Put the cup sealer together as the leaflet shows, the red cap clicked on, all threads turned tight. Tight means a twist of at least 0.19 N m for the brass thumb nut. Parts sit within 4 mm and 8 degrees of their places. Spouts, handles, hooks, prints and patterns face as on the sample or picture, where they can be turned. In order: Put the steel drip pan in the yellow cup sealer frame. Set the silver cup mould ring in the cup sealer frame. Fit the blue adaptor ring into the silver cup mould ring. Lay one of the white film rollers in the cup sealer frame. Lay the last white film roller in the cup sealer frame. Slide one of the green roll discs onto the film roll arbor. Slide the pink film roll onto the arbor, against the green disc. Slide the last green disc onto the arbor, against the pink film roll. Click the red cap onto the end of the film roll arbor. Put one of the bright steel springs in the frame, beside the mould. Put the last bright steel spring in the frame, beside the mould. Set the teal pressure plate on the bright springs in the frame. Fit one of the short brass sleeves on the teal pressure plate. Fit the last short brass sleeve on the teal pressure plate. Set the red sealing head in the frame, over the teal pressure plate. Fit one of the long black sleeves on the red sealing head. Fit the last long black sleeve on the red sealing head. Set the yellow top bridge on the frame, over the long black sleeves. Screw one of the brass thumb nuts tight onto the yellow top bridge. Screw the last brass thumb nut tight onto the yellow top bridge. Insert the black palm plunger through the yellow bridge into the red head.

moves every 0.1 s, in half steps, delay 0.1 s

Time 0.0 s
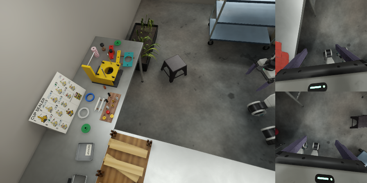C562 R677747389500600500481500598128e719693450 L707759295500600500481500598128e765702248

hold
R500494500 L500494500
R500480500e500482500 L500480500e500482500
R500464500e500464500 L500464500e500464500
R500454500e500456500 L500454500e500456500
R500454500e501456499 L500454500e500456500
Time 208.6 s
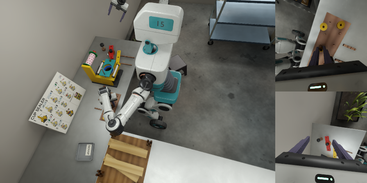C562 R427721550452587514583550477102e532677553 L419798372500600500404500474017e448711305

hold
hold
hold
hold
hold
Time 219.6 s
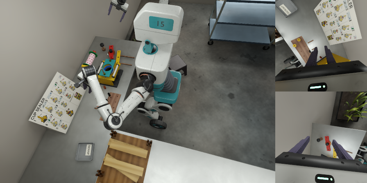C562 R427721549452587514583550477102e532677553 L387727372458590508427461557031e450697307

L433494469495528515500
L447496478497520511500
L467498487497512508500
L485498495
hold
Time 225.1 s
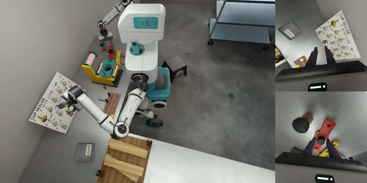C562 R404793519512594468594500534048e459695558 L370726340450587502428457554031e457701297

hold
R500500500500500500460
R500500500500500500460
R500500500500500500460
hold
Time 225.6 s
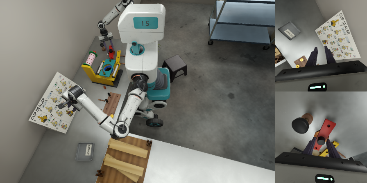C562 R404793519512594468594500534032e459695558 L370726340450587502428457554031e457701297

R500500500500500500468
hold
hold
hold
hold
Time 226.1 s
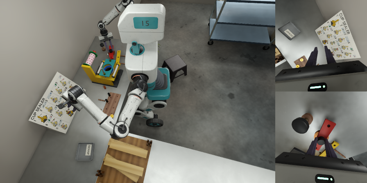C562 R404793519512594468594500534032e459695558 L370726340450587502428457554031e457701297

hold
hold
hold
hold
hold
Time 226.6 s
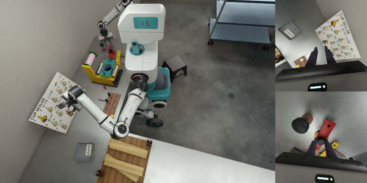C562 R404793519512594468594500534032e459695558 L370726340450587502428457554031e457701297

R500488500
R500472497500502500500
R501444489
R502420479500504500500e524480502
R503408465500506500500e521476500
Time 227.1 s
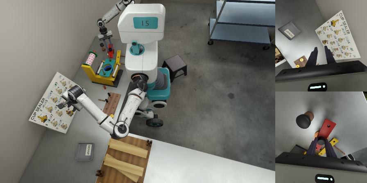C562 R404782517511594468595500532032e463692559 L370726340450587502428457554031e457701297

R504406453500508500500
R505404449500508500500
R505404449499508499500
R505404449499508499500
R504404448497510500500
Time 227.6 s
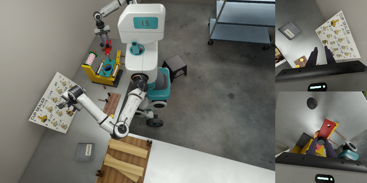C562 R405757503509594467597499525032e467681555 L370726340450587502428457554031e457700297

R505406446499510501500
R507408445500508500500
R506412438500508500500
R506418429499510499500
R506430421497512500500
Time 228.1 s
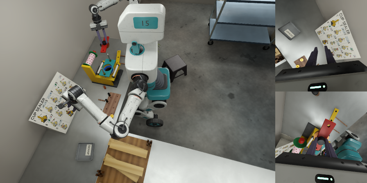C562 R407732487506594467599499516032e467669547 L370726340450587502428457554031e457700297

R510442413499512501500e490460460
R510458404499510501500e477476466
R510472399499510499500e462490470
R509488397499510499500e452498471
R510500399499510501500e448502469
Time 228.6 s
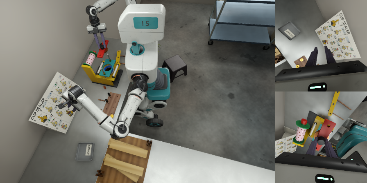C562 R409723463503594466600499506032e462662539 L370726340450587502428457554031e457701297

R508514411497508500500e449510474
R507524431497506500500e451516479
R503528462e463522496
R501526489e481518503
R499514499
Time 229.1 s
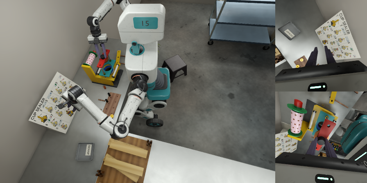C562 R411729445501594465600499501032e449665532 L370726340450587502428457554031e457701297

R499504501
hold
hold
hold
hold
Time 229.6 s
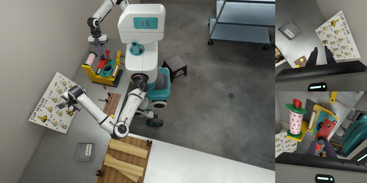C562 R410730445501594465600499501032e448666533 L370726340450587502428457554031e457701297

hold
hold
hold
hold
hold
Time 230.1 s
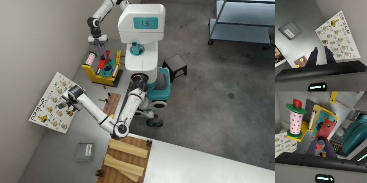C562 R410730445501594465600499501032e448666533 L370726340450587502428457554031e457701297

hold
hold
hold
hold
hold
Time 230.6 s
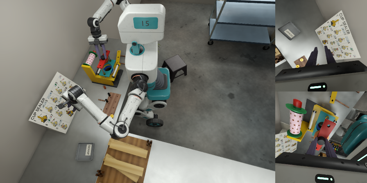C562 R410730445501594465600499501032e448666533 L370726340450587502428457554031e457701297

hold
hold
hold
hold
R501506501
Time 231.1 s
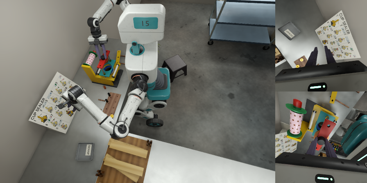C562 R410730445501594465600499501032e448666533 L370726340450587502428457554031e457701297

R501514501
R500520500
R500522500
R501522501
R501524501500502500500
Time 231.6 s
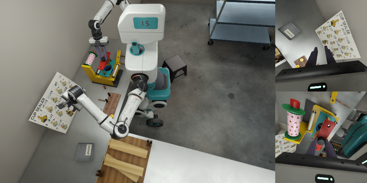C562 R411735445501594465600499501032e448667533 L370726340450587502428457554031e457701297

R500540500
R500554500
R500554500
R500546500e483516502
R500532500
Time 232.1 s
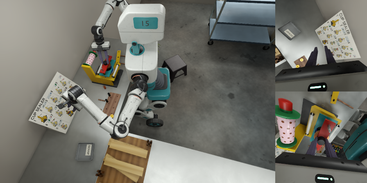C562 R411749445501594466600499500032e444670533 L370726340450587502428457554031e457701297

R500520500
R501508501
hold
hold
hold
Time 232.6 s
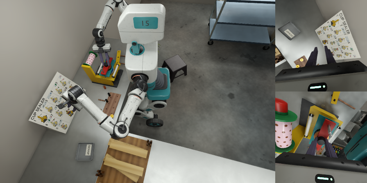C562 R411752445501594465600499500032e443671533 L370726340450587502428457554031e457700297

hold
hold
hold
R500498500500500500514
R500500500
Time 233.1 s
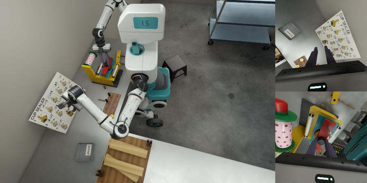C562 R411752445501594465600499500032e443671533 L370726340450587502428457554031e457701297

hold
hold
hold
hold
hold
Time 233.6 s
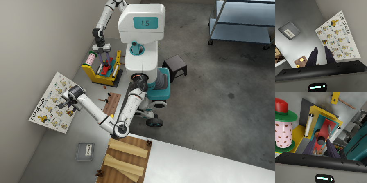C562 R411752445500594465600499500046e443671533 L370726340450587502428457554031e457700297

R500488500 L504506507500500497500
R499472501501500501500 L513516518500500494500
R489450515503498506500 L524530535500498492500
R479438533505494509500 L533544548499498487500
R460444561511492512500 L541554560499498484500
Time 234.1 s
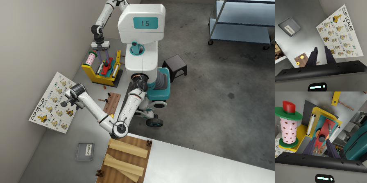C562 R408742449497595467600503502046e447668535 L375732347456590501425462554031e455700298

R448458583515490516500 L545560567499498482500
R443466592518488519500e524510529 L548560570499500482500
R443468595518488519500 L548560570501500480500
R446472598519488521500 L548562570501498480500e462486521
R452474601517488522500 L548562570501498480500e458482528
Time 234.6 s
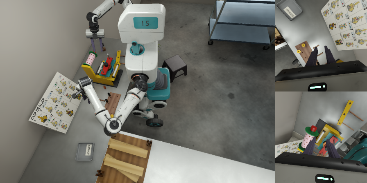C562 R395733471486597479598517513046e453670541 L387747364470595500419474553031e448698301

R457476604517488522500 L548560570501498480500
R461480606519488521500 L548560570499498482503
R467482606519488521500 L548560570501498483500
R471486608519488521500 L549560569502498482500
R478490609519488521500e541544541 L546558569502498482500
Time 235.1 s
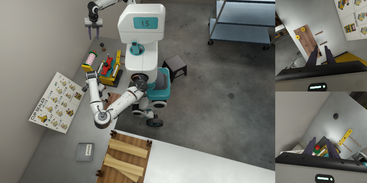C562 R385727500468594492590533529046e463675550 L400764383487599499415489551031e434695311

R484492610519488521500e542554543 L544558566501500483500
R488494603516488521500 L535556550501500486500
R493496590515490516500 L521550532502498490500
R496498564511494512500 L511540515
R497500538507498507500 L504528504e494506505
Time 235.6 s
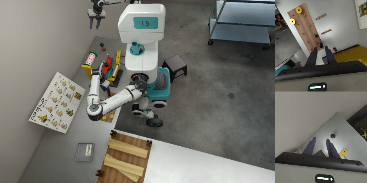C562 R381725528451587501579543544046e476691562 L410780397500600499413501549034e421700324

R498500518 L500514500
R498500504503500500500 L499504499500502500500
hold
hold
L499512501
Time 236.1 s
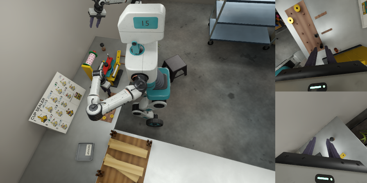C562 R381725530450587503578543545046e477691562 L410782397500600499414500550034e420700324

L499528501
R500500500 L499542501
L499548501
L500540500
L500526500501498501500
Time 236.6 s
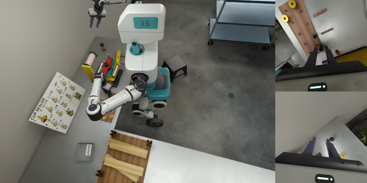C562 R381725531450587503578543545046e477691562 L409792397500600499414501550034e418705326

L500512500
L500504500
hold
L500500500501500499466
hold
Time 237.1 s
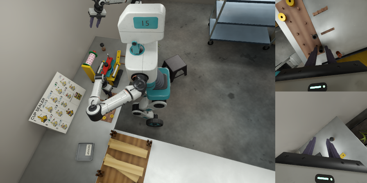C562 R381725531450587503578543545046e477691562 L409794397500600500413500549034e418706325

L500500500500500500500
hold
hold
hold
hold
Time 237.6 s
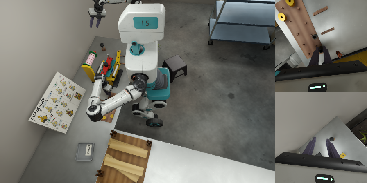C562 R381725531450587503578543545046e477691562 L409794397500600500413500549017e418706325

hold
hold
hold
hold
L500486500
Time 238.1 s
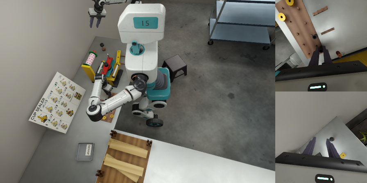C562 R381725531450587503578543545046e477691562 L409794397500600500413500550017e418706325

L501468501
L502442509
L504420516
L507406526
L508398533
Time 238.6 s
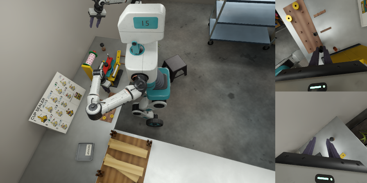C562 R381725531450587503578543545046e477691562 L410776400500600500413500549017e419698327

L510396537
L510396537e504446537
L508398539e507444540
L508398544
L508404553
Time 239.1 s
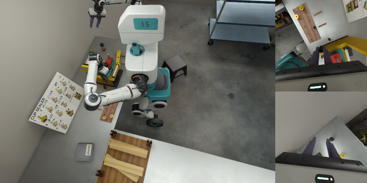C562 R381725531450587503578543545046e477692562 L413750410500600500413500550017e420686334

L507414564
L505424577
L503434586e502456588
L501448596
L500462603
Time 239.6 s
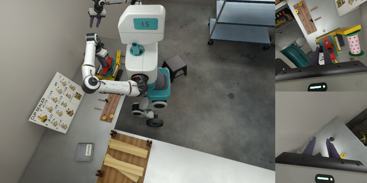C562 R381725531450587503578543545046e477692562 L415727433500600499413501550017e420672360

L498478607501500501500
L498492607
L498504599
L496512582
L496522547
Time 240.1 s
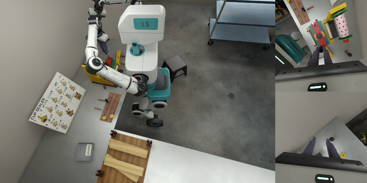C562 R381725531450587503578543545046e477692562 L415725458500600499413501550017e421671383

L497528514
L497518500
L499506499
hold
L500500500
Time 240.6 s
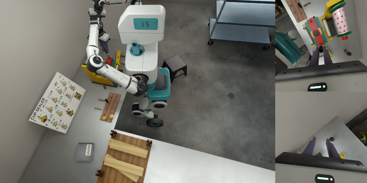C562 R381725531450587503578543545046e477692562 L415729462500600500413500550017e421673388

hold
hold
L500508500
L500516500501502499500
L500520500e496502493
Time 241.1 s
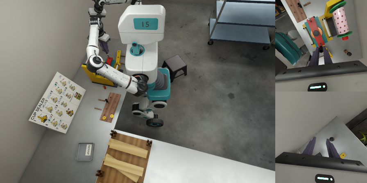C562 R381725531450587503578543545046e477692562 L415731462500600500413500550017e420674388

L500520500
L500522500
L500526500
L500536500
L500546500
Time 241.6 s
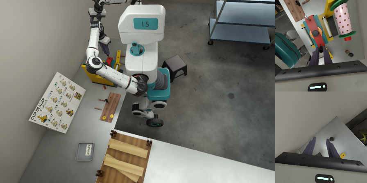C562 R381725531450587503578543545046e477692562 L415737462500600501414500550017e419675387

L500546500
L500540500
L500530500
L500520500
L500510500
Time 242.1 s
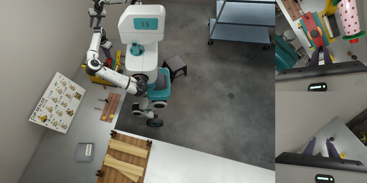C562 R381725531450587503578543545046e477692562 L415748462500600501414500550017e416680387

hold
hold
hold
hold
hold
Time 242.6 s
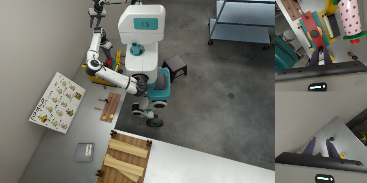C562 R381725531450587503578543545046e477692562 L415748462500600501414500550017e416680387

L500500500500500500514
hold
hold
hold
hold
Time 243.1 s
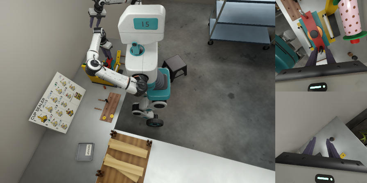C562 R381725531450587503578543545046e477692562 L415748462500600501414500550031e416680387

hold
hold
hold
hold
hold
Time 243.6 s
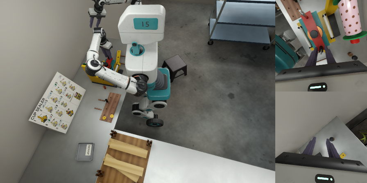C562 R381725531450587503578543545046e477692562 L415748462500600501414500550031e416680387

L501500499
hold
hold
hold
hold
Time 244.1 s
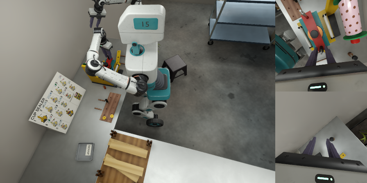C562 R381725531450587503578543545046e477692562 L415748462500600501414500550031e416680387

hold
hold
hold
hold
hold
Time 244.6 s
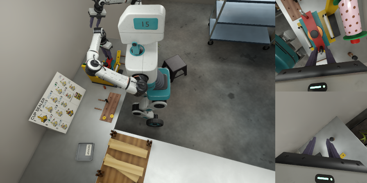C562 R381725531450587503578543545046e477692562 L415748462500600501414500550031e416680387

hold
hold
hold
hold
L500488500
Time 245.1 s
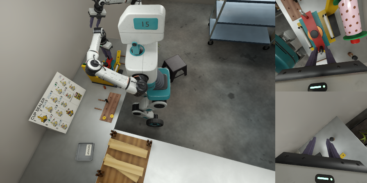C562 R381725531450587503578543545046e477692562 L415748462500600501414500550031e416680387

L500472497
L498452486
L497438467
L494440440
L493452415
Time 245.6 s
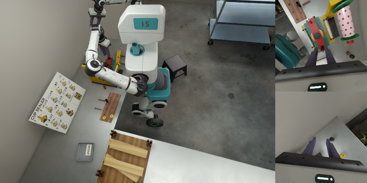C562 R381725531450587503578543545046e477692562 L414735455500600501414500550031e418675379

L490464400e507484407
L489476396e510490404
L489492396
L489506396
L489524399
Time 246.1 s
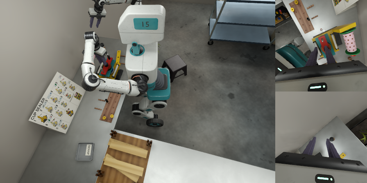C562 R381725531450587503578543545046e477692562 L411731427500600502414499550031e419675352

L490540403497500500500
L491558413e514536420
L491568422e516538426
L492576429
L494582435
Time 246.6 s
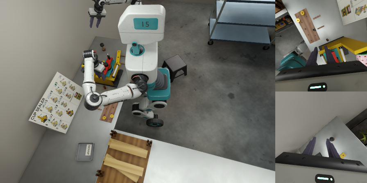C562 R381725531450587503578543545046e477692562 L408744405500600501414499550031e422683333

L494584437
L494584437
L493584439
L493582442e529542455
L495574453e524534467
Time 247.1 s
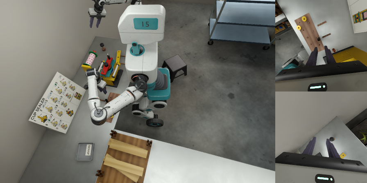C562 R381725530450587503578543545046e477692562 L406770386500600501414500550031e429700315

L497562470e515528478
L498546486
L499532496
L500516500
hold
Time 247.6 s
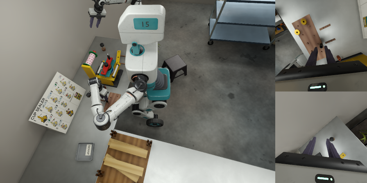C562 R381725531450587503578543545046e477692562 L406782382500600500414500550031e431705312

hold
hold
hold
hold
hold
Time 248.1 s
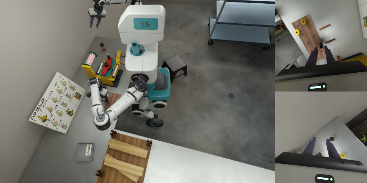C562 R381725531450587503578543545046e477692562 L406782382500600500414500550031e431705312

hold
hold
hold
hold
hold
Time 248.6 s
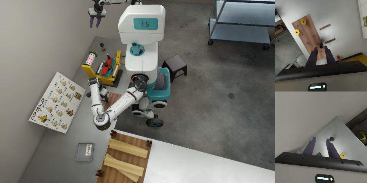C562 R381725531450587503578543545046e477692562 L406782382500600500414500550031e431705312

hold
hold
hold
hold
hold
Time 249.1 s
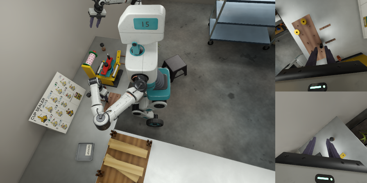C562 R381725531450587503578543545046e477692562 L406782382500600500414500550031e431705312

hold
hold
L500514500
L499530501499498501500
L499542501
